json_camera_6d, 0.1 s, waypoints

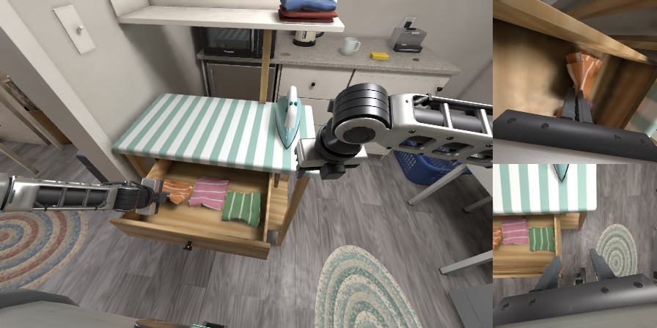R 156 20 432, 4 40 91, 100 -6 -2, 54. L -301 118 689, 9 14 99, 13 -98 12, 3. Base. Head 9 49. Camera 1355, 0 -66 -75
{"right": {"position": [0.156, 0.020, 0.432], "rotation": [-0.046, -0.913, 0.405, 0.998, -0.059, -0.019], "gripper": 0.054}, "left": {"position": [-0.301, 0.118, 0.689], "rotation": [-0.987, -0.115, 0.108, 0.129, -0.984, 0.124], "gripper": 0.003}, "base": [0.000, 0.000, 0.000], "head": [0.151, 0.850]}

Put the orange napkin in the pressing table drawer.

{"right": {"position": [0.156, 0.020, 0.432], "rotation": [-0.046, -0.913, 0.405, 0.998, -0.059, -0.019], "gripper": 0.054}, "left": {"position": [-0.302, 0.124, 0.691], "rotation": [-0.987, -0.121, 0.101, 0.137, -0.977, 0.165], "gripper": 0.004}, "base": [0.001, 0.000, 0.000], "head": [0.151, 0.845]}
